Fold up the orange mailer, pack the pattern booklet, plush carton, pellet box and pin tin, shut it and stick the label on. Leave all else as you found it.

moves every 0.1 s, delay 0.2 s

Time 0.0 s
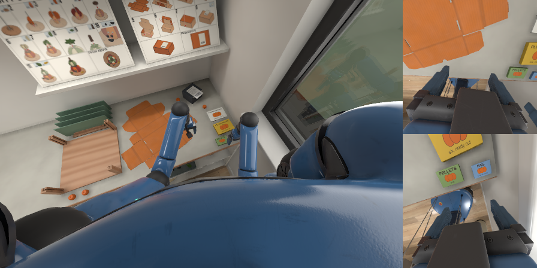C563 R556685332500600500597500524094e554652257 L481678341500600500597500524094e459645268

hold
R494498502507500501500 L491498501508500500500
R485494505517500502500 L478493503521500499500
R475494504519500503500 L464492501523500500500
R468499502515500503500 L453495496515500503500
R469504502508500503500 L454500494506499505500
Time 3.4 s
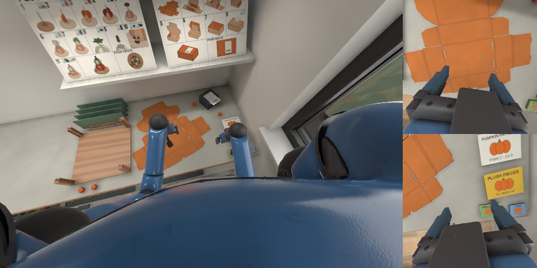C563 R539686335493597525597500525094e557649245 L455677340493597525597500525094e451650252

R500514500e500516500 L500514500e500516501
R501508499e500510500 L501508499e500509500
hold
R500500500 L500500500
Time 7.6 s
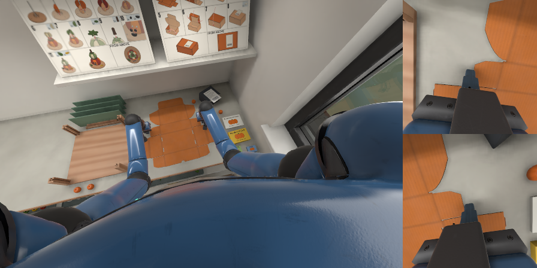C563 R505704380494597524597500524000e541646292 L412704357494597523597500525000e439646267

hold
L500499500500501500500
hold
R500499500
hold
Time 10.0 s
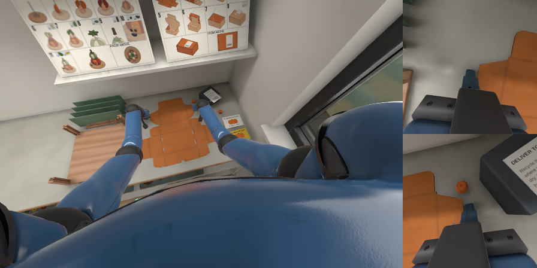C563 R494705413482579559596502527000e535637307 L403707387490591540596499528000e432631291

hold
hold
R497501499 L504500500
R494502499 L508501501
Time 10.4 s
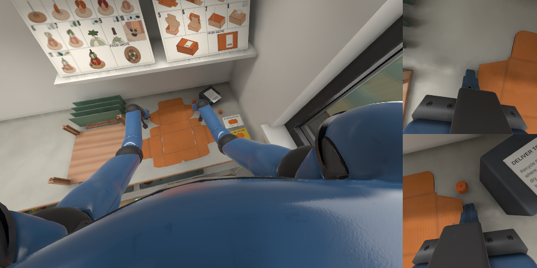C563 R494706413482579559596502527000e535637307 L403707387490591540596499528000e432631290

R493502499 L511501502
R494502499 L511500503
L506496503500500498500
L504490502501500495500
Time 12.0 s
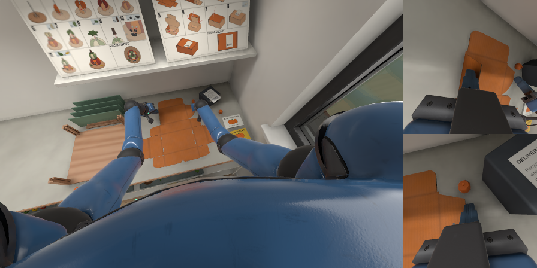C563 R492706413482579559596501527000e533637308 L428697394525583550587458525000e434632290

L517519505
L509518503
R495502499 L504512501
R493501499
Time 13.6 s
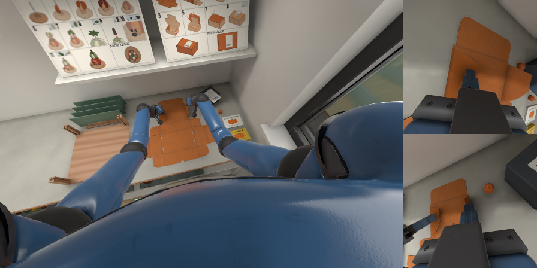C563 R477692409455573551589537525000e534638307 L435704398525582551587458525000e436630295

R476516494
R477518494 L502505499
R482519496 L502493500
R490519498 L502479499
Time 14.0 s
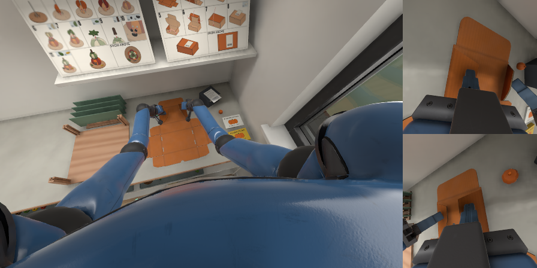C563 R465700405451571551587542525000e529636308 L435704397525583550587458525000e437630294

R496511498 L500472497499501500500
R500506496 L498474491497501501500
R501494496 L495477483496501502500
R501480497498499499500 L492479475495501504500
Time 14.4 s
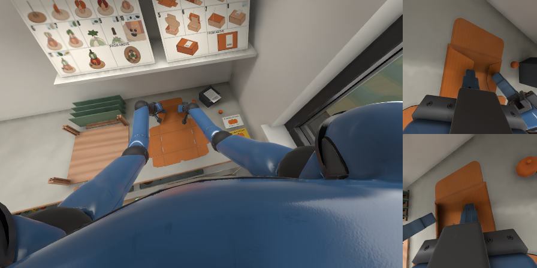C563 R461703405451570551587542525000e527634310 L436694395525584548588459526000e437633289

R503468495497499498500 L488484468493501505500
R509465487495498497500 L484490464491502505500
R519468476493497494500 L480499464490502506500
R529475470490497490500 L476506466490502507500
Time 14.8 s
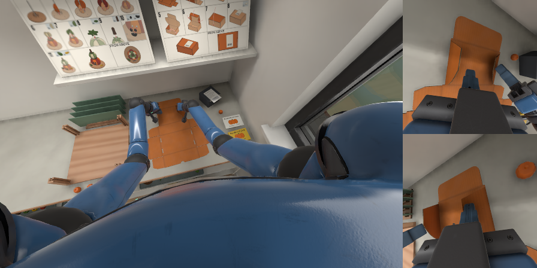C563 R464692401452574547588541525000e530638304 L431687381520590539591468527000e438639280

R541489471488496486500 L475511468490502507500
R549504475487495484500 L474515470490502507500
R552517481486496483500 L474519472490501507500
R551524486486496483500 L476520474490501507500
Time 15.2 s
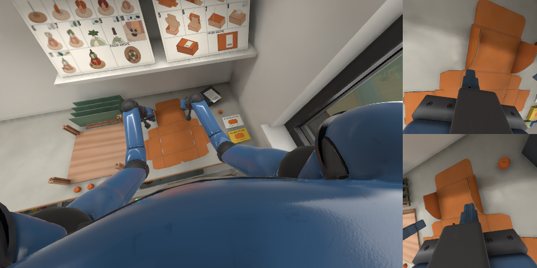C563 R481686389466589531593527525000e535642299 L421691367512596524594481528000e437641276

R547528489487496484500 L480520478492501506500
R541529492489497485500 L485519483493501505500
R529527494491498487500 L490517488494501505500
R517524496493498490500 L494515493495501504500
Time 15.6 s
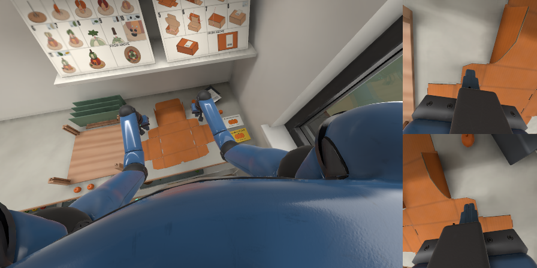C563 R501698384487598512596509526000e538641302 L412700357503599512596493529000e436642274

R507521498 L498516497
R501517499499500498500 L501516500499500501500
R499510499 L501510500
hold
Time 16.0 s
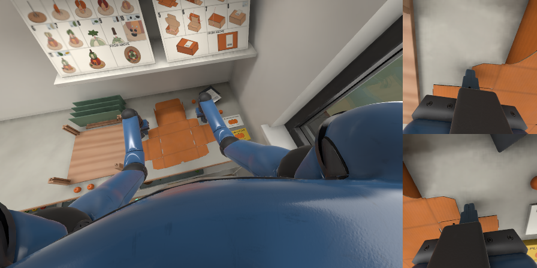C563 R505707383496600506596502527000e536638305 L410707355500600507596498528000e436641275

hold
R494495498500498500500 L495496492500498500500
R489490497500496500500 L490491485500496500500
R490497498 L493498489
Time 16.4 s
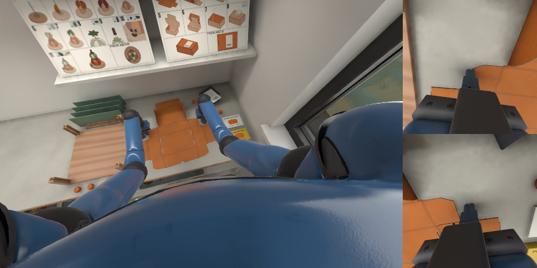C563 R504707382497600506596501529000e536638305 L409707354499600507596499529000e436642274

R495508499500499501500 L499508496
R499509500 L502509500500499500500
hold
hold
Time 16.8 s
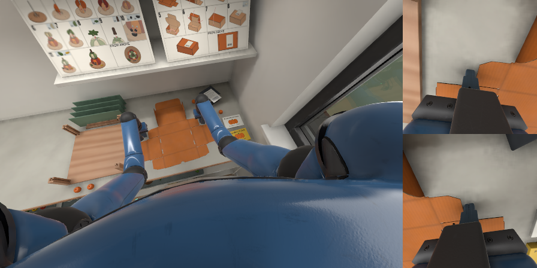C563 R502708382496600506595502531000e535638306 L408708351499600507595499532000e436643273

R497503499 L503502501
R494503498 L506502502
R491503497500499500500 L506502502
R489502497 L505502502
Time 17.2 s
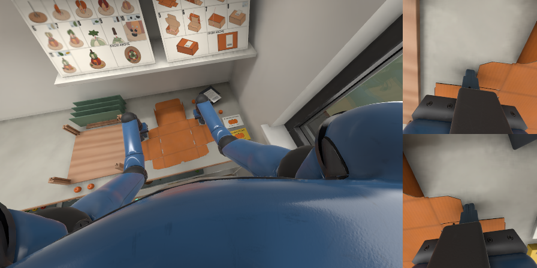C563 R501708382497600506595501531002e534638306 L409708351498600507595499532000e436643273

R492498497500500503500
R494492498499500505500
R493484499498500507500
R491479498498500508500
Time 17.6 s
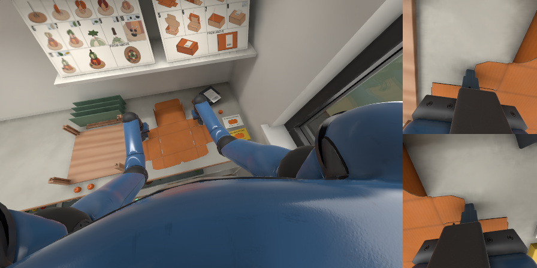C563 R499707381495600506595503531000e534638305 L409708351498600507595500532000e436643272

R487477496497499510500
R482478494496499512500
R477484493495500514500
R474492491495500514500
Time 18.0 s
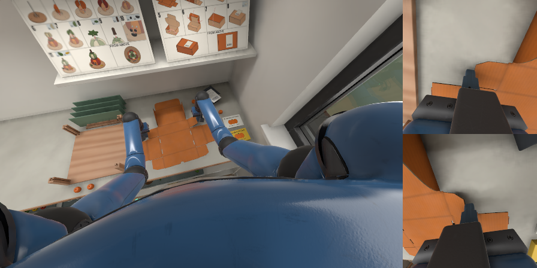C563 R494696380481598501593518531000e536639305 L409708352498600507595500532000e436643273

R472500491495500514500
R471508491495500514500 L502502501
R474511492497500509500
R476512493
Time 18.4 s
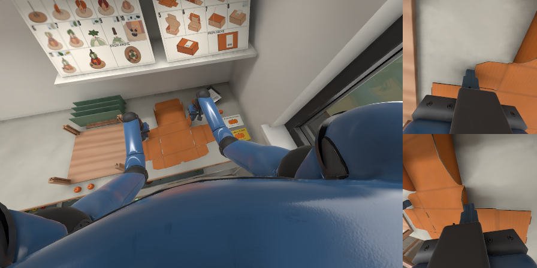C563 R482696376461592494587539529000e536639305 L410708352499600507595499532000e436643273

R476515492500500501500
R477518493
R484519495
R491517497
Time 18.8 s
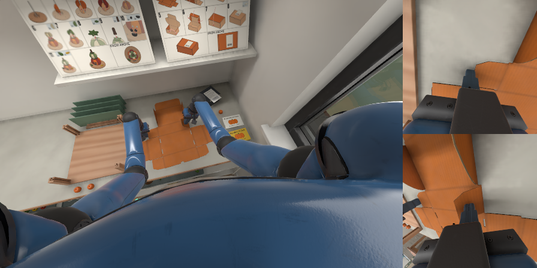C563 R473701372458591493586542529000e532637306 L410708352498600506595499532000e436643273

R496511499 L505502502
L507501503
L507497503501500496500
L507491503502501494500
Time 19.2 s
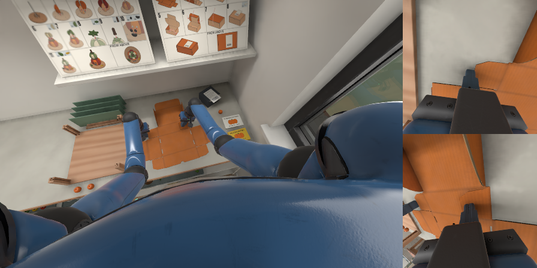C563 R469705372458591493586542529000e530636307 L409708352498600507595500532000e436643274

L509485504502501493500
L511481505502500491500
L516479506503500489500
R497509499 L520480508504500487500
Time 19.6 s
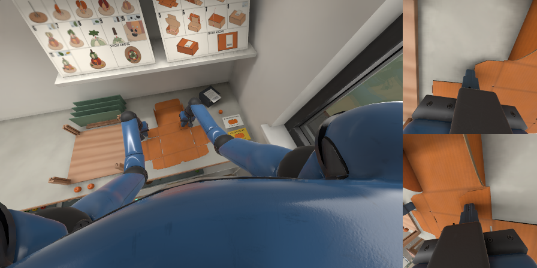C563 R469705372459591493586542529001e530636307 L411701353506599510594492532000e435643273

L525486509504500485500
L528494511504500485500
L528501511505500485500
L527508511505500486500
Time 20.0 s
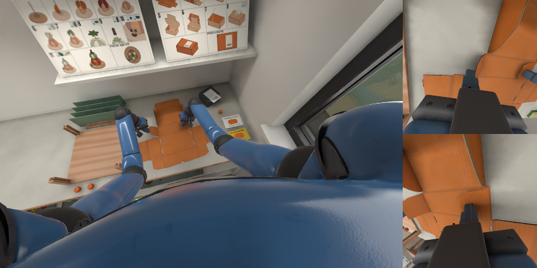C563 R469705372458591493586542529000e529636307 L421694356525596516591472531000e434643273

L525512510503500491500
L523513509
L523516509
R498506499 L522517509
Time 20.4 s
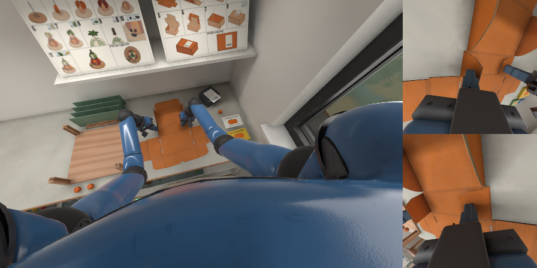C563 R469705372458591493586542529000e530636307 L432697359537591520586458529000e436643273

R498494499 L516518507
R498480499 L508517504
R501471498 L503510501
R507470496500500500500 L501503500
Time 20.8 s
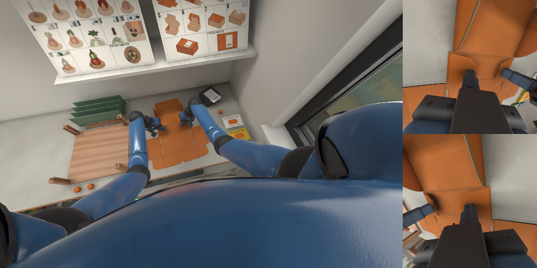C563 R469703371458591493586542528000e530637305 L440705362537591520586458529000e439643273

R517472494499500498500 L501491500
R526473492500500497500 L501477499499500500500
R534480490500499496500 L498465495498501500500
R541487490501499495500 L494461487497501500500
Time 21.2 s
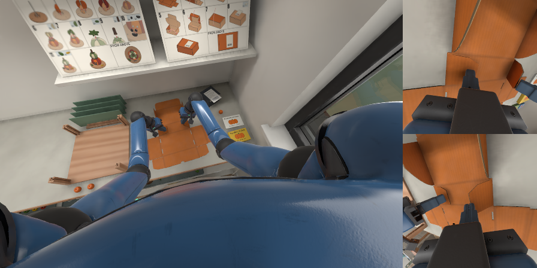C563 R476688368460592493587540529000e534641300 L441700362537591520586458529000e439643273

R544496491502500494500 L485463475495501502500
R545503493501500493500 L475469465494501504500
R545508495501500492500 L466482461495501506500
R544512497502500492500 L459497459495501508500
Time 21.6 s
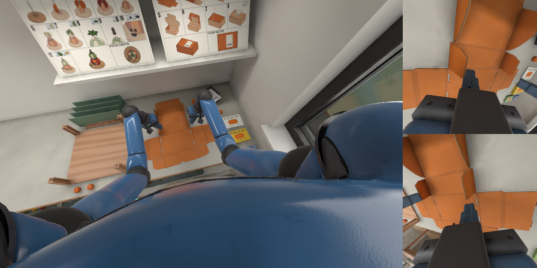C563 R491685365467594495590533530000e541645294 L436686354535592515587462530000e438645269

R544515498503500492500 L456509460496500509500
R544516498503500492500 L455516462497500509500
R542517498503500492500 L456520464498500510500
R540518499503500492500 L456523466498500511500
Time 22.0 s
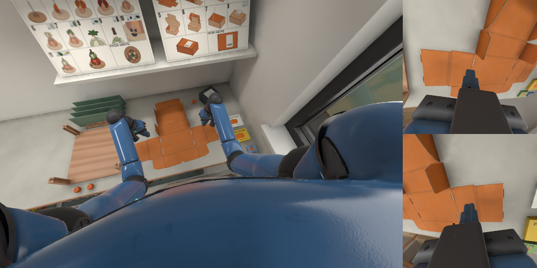C563 R514692364479598499593520531000e546648288 L416687334523597509592476532000e437648259

R536519499503500492500 L459527468498500511500
R530519499503500492500 L463528472499500511500
R521518499503500493500 L472527479500500510500
R513517499502500494500 L482525487500500509500
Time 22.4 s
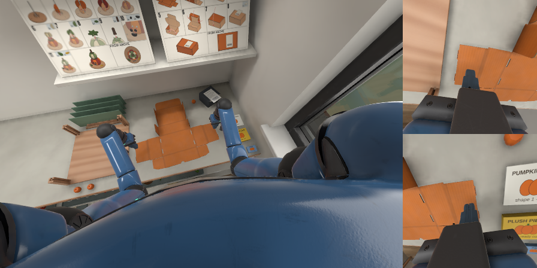C563 R528699364489599503594509531000e550649283 L400696322509599507594489532000e438650251

R505517500 L492522494
R500516500 L499518498
R498510499 L501510500500500501500
hold
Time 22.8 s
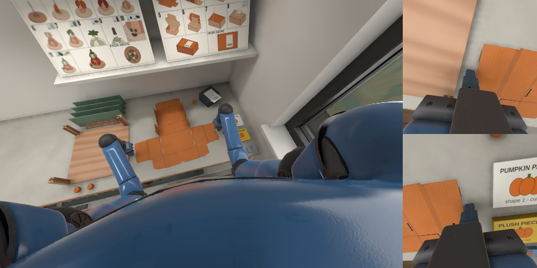C563 R533707364496600505595502532000e550650282 L394707317500600507595498532000e440651248

R499503500500500500500
hold
hold
R497503499 L504502502
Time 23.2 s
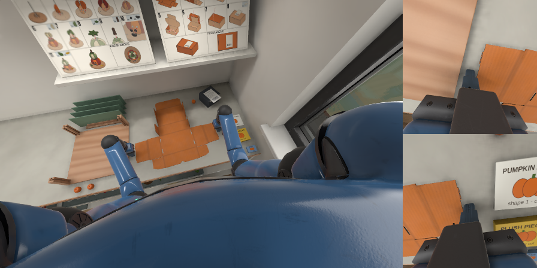C563 R533708364497600506595501532000e550650282 L394708318499600507595499532000e440651248

R494503498 L507501504
R491503496 L507501504
R490502497 L504501502
R493497498499500503500 L503501501
R494491498499500505500
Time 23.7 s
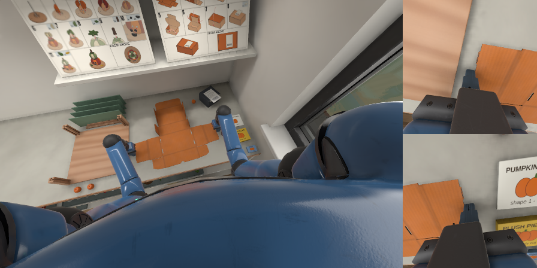C563 R530708363497600506595501531000e549650281 L396708319498600506595499532000e441651248

R492483498498500507500
R489477497497500509500 L503501501
R484474495496500511500
R478475493496500514500
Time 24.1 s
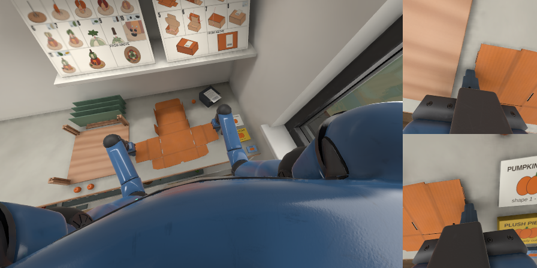C563 R529702362491600504595507531000e550650282 L396708318498600506595500532000e441651248

R471482491495499516500
R467491489495499516500
R466501489495500515500
R467508490495500513500
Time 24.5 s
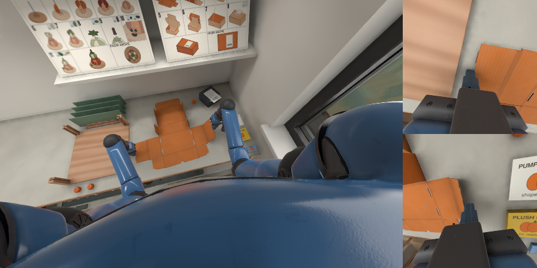C563 R520693359472596498591527530000e550649283 L396708319498600507595500532000e441651248

R470513491497500508500
R475510492500500501500
R487489496503500491500
R499467500506500482500
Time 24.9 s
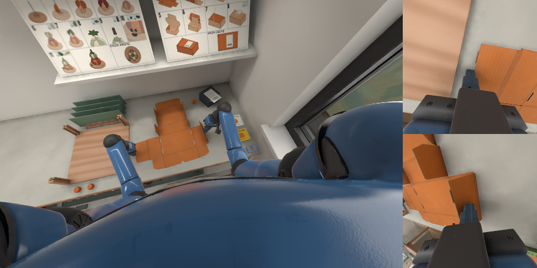C563 R505697354459591493587541528000e549650281 L396708319498600506595499532000e441651248

R502465501507500481500
R499475500505500484500
R496491499502500491500
R494507499501500497500
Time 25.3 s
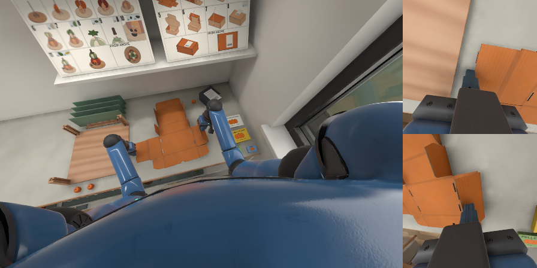C563 R504684354484599502594515531000e545649283 L396708319499600507595499532000e441651248

R495525499
R497538499
R499543499
R500541500
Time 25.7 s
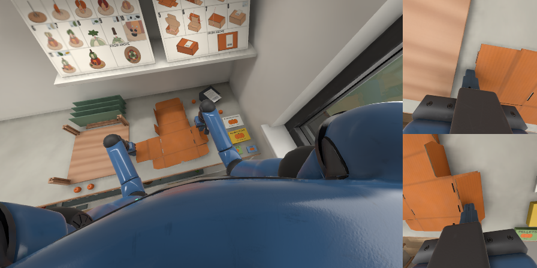C563 R502694353486599503594512531000e544649281 L396708319499600507595499532000e441651248

R501531500
R501519500
R501510500 L503501501
L505500502
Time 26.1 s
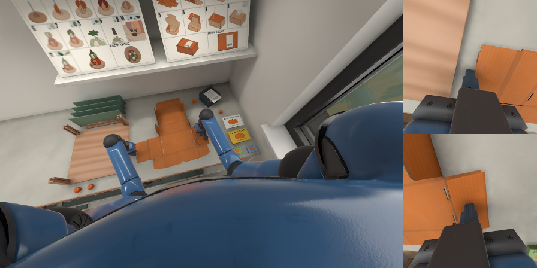C563 R502706354486599503594512531000e545650280 L397708319499600507595499532000e441651248

L504496502501501498500
L504490502501501496500
L506483503502500494500
L509478504502500492500
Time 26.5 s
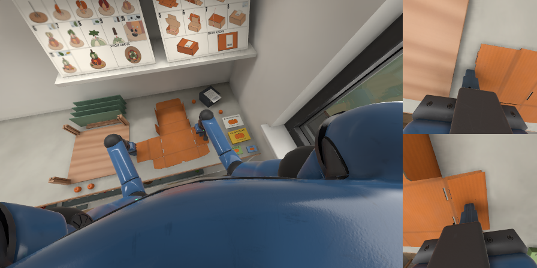C563 R502706354486599503594512531000e545650281 L398706319501600508595496532000e441651248

L515474506503500489500
L522474509504500487500
L529482511505500485500
L534492513505500484500
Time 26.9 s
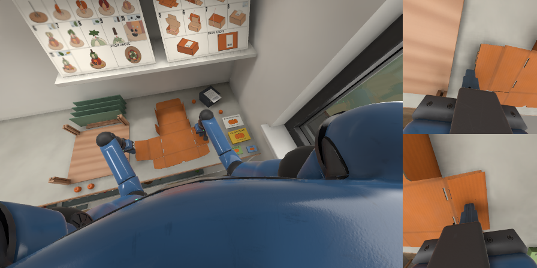C563 R502706354486599503594512531000e545650281 L401696321513598512594484531000e439650250

L534502513504500485500
R501504500 L532508512504500487500
R501485500 L530512511503500492500
R502465499 L526509509
